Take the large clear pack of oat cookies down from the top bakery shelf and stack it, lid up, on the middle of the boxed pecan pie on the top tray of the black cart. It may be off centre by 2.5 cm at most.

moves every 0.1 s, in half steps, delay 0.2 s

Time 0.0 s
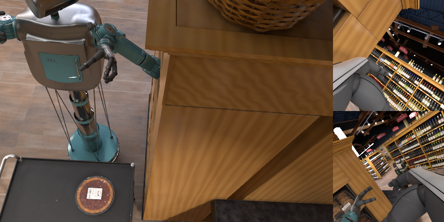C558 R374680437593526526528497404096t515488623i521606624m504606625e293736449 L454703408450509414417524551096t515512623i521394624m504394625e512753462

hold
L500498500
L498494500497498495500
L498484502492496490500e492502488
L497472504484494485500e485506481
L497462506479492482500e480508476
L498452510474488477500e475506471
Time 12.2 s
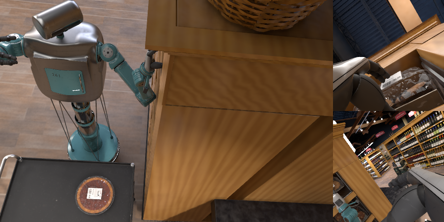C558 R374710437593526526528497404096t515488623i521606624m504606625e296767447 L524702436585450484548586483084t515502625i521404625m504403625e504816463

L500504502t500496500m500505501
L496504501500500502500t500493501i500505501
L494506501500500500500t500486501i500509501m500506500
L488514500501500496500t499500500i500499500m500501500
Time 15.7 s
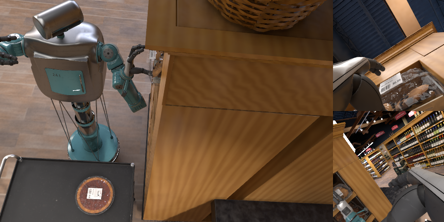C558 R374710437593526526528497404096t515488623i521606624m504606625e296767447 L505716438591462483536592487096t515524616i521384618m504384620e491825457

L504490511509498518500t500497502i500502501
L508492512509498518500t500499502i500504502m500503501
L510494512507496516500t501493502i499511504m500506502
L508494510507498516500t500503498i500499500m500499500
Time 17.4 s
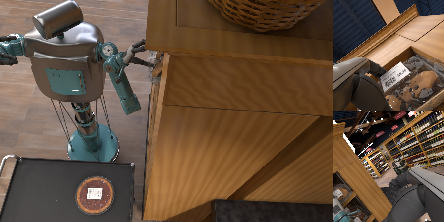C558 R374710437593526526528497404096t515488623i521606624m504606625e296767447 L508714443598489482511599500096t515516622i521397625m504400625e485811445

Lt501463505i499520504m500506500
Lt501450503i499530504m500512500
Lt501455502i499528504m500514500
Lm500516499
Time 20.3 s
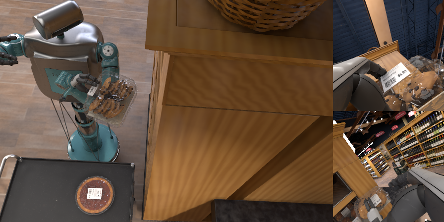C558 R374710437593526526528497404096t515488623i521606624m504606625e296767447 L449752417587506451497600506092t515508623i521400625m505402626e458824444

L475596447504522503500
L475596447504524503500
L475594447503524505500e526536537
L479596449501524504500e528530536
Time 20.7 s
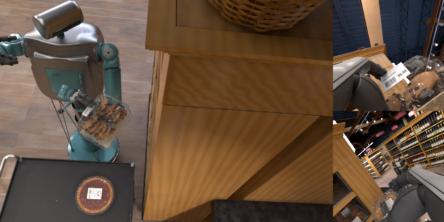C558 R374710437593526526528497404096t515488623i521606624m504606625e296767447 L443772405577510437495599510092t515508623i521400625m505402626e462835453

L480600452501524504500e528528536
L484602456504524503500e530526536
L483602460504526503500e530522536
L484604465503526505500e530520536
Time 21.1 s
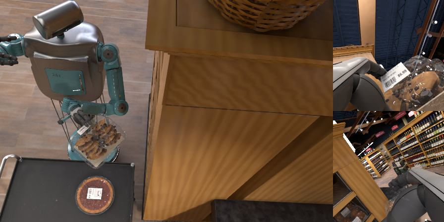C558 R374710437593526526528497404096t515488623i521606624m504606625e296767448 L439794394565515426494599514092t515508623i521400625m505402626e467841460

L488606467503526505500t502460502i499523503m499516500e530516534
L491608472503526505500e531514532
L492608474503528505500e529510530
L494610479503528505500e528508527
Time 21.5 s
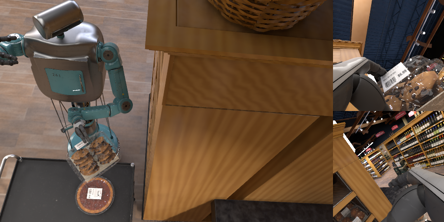C558 R374710437593526526528497404096t515488623i521606624m504606625e296767447 L435817386549519415493598518093t515509623i521400625m504402626e473845467

L495610483503528505500e522506522
L497612485503526505500e517506519
L497608485501526504500e510504512
L497602485501526504500e505502507
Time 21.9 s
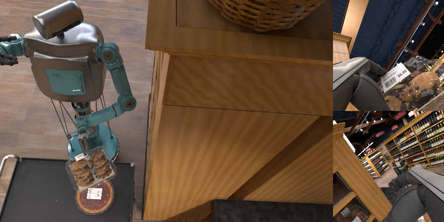C558 R374710437593526526528497404096t515488623i521606624m504606625e296767448 L434841382531524408493597523093t515509623i521400626m504403626e478847473

L498592487503524505500e498502502
L498570489501518504500e494502499
L499546494500512502500e492502497
L498522498
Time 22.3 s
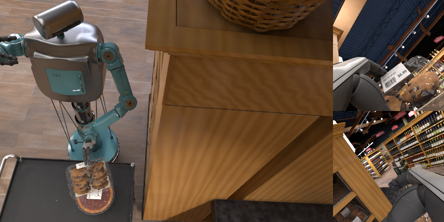C558 R375710437593526526528497404096t515488623i521606624m504606625e296767447 L433861378515527405494596526093t515509623i521400626m504403626e478847474

hold
hold
hold
hold
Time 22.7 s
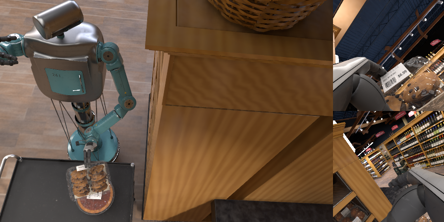C558 R374710437593526526528497404096t515488623i521606624m504606625e296767447 L432864378512527405495596527093t515509623i521400626m504403626e477847473

L500498500498500502500
R500508502e500508500 L500504500e497510506
R500520502e500520498 L500516502e496528511
R500532500e502532498 L500530502e495544515
R500542500e500542498 L500540502e491552515
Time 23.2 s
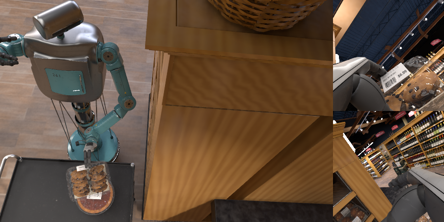C558 R374712437593526526528497404096t515488623i521606624m504606625e296769447 L432866378512528405494596527093t515509623i521400626m504403626e477850474

R500552500e498552498 L500552500e488554512
R498552500e498552498 L500550500496500499500e490552508
R498550500e498550498 L498546502e495550507
R500546502e500546498 L498542502e497548506
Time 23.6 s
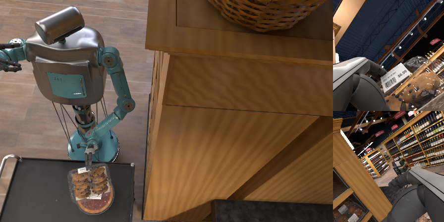C558 R374722437593526526528497404096t515488623i521606624m504606625e295779447 L432876378512527405494596527093t515509623i521401626m504403626e475861477

R502544502e501544496 L500542502e499548506
R500542502e501542496 L500540502e499548506
R500542500e501542496 L500540502e499548506
R500544500e501544496 L500540500t502458502i499521503m500515499e499548506
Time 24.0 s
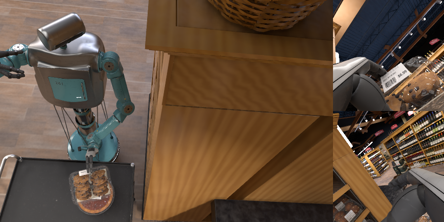C558 R374731437593526526528497404096t515488623i521606624m504606625e295788446 L432885378512527404494596526093t515509623i521401626m504403626e474871478

R500544500e501544496 L500542500e499548506
R500544502e501544496 L500542500e499548506
R500542502e501542496 L500540502e499548506
R500538502e501538496 L500536502e501548506
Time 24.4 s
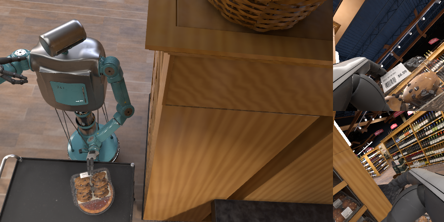C558 R375741437593526526528497404096t515488623i521606624m504606625e296798446 L432895378512527404494596526093t515509623i521400626m504403626e473881479

R500530502e503530496 L500528502e503546507
R499518504e502518498 L500514500e501532504
hold
hold
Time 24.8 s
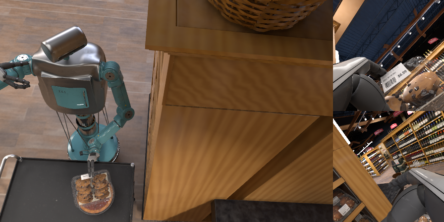C558 R374747437593526526528497404096t515488623i521606624m504606625e296804445 L432901378512527405494596527093t515509623i521400626m504403626e474891480

hold
hold
hold
L498514502
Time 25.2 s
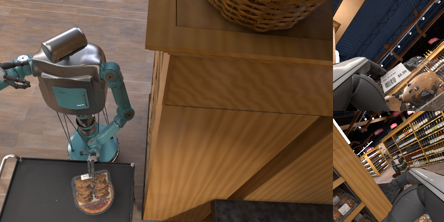C558 R374747437593526526528497404096t515488623i521606624m504606625e296804445 L432901378512527404494596526093t515509623i521400626m504403626e473891480

L497532504
L495548503
L493552503498500502500
L495546503
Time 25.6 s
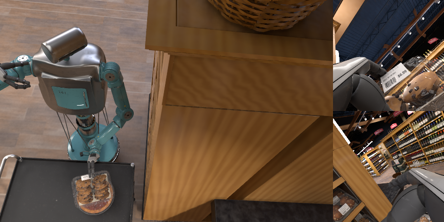C558 R374747437593526526528497404096t515488623i521606624m504606625e296804445 L432907378512527404494596526093t515509623i521400626m504403626e471891480

L498534502
L500524502
L498520502
L500518502
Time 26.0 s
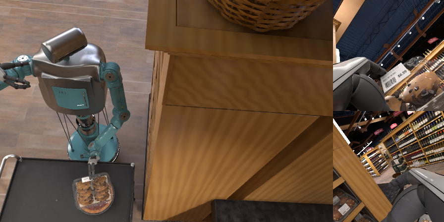C558 R374747437593526526528497404096t515488623i521606624m504606625e296804445 L431915378512527404493596526093t515509623i521400626m503403626e466892478

L500514500
L500508500
hold
hold
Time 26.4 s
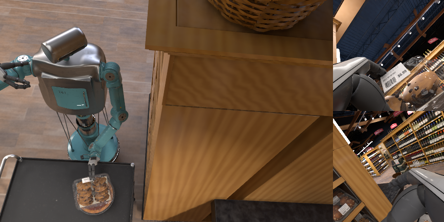C558 R374747437593526526528497404096t515488623i521606624m504606625e296804445 L431918378512526404493597525093t516509623i521399625m504402626e464892477

L500502500t500459502i500522503
L500502500500500500500
hold
hold
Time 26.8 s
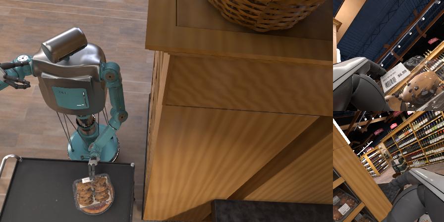C558 R374747437593526526528497404096t515488623i521606624m504606625e296804445 L431919378512525404493597525093t515509623i521400625m504402626e463892477

L500502502504500501500t500471503i500515503m500511500
L501504506506500499500t500492502i500504501m500503500
L501508514506500499500t500501500i500499500m500499500
L500510520506500501500t500501500m500499500
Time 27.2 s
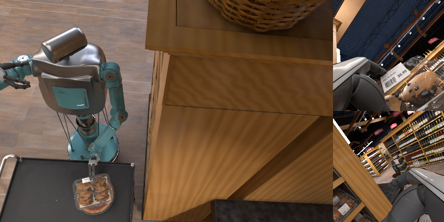C558 R374747437593526526528497404096t515488623i521606624m504606625e296804445 L431919379512527404493596526095t515510623i521398625m504401626e464892478

L499506526t500501500i500499500m500499500
L497500528m500498500
L496496532t500502499i500495498m500494500
L498490534t500507496i500490494m500488496
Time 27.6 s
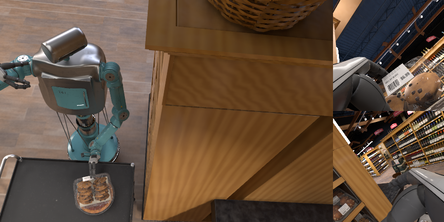C558 R374747437593526526528497404096t515488623i521606624m504606625e296804445 L431920384512529405493596528096t515515622i521397625m504400626e466893482

L502478543t500507496i500491495m500489495
L505464552t500504498i500494497
L507452560
L509444563
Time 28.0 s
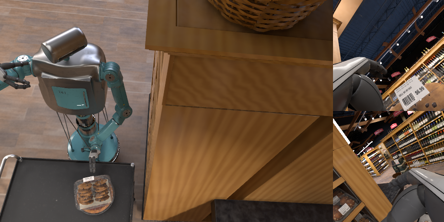C558 R374747437593526526528497404096t515488623i521606624m504606625e296804445 L431916393512530405493595529096t515521619i521387620m504388621e472894489

L506452554
L505466538t500499499
L503484519
hold
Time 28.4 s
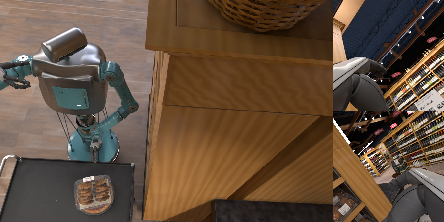C558 R374747437593526526528497404096t515488623i521606624m504606625e296804445 L432906404512530405493595529096t515520619i521387620m504387621e481892498

hold
Lt500501500
hold
hold
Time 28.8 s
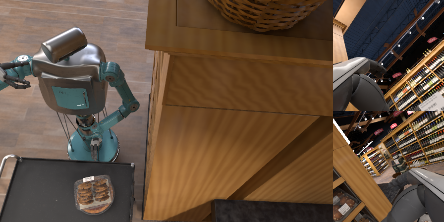C558 R374747437593526526528497404096t515488623i521606624m504606625e296804445 L432905405512529405493596528096t515519619i521387620m504387621e481892498

hold
hold
hold
hold
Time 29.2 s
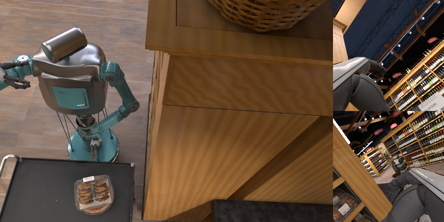C558 R374747437593526526528497404096t515488623i521606624m504606625e296804445 L432905405512529405493596528096t515520619i521387620m504387621e481892498

hold
hold
hold
hold
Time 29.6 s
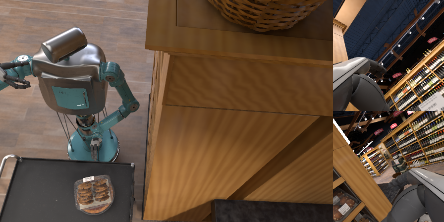C558 R374747437593526526528497404096t515488623i521606624m504606625e296804445 L432905405512529405493596528096t515520619i521387620m504387621e481892498

done
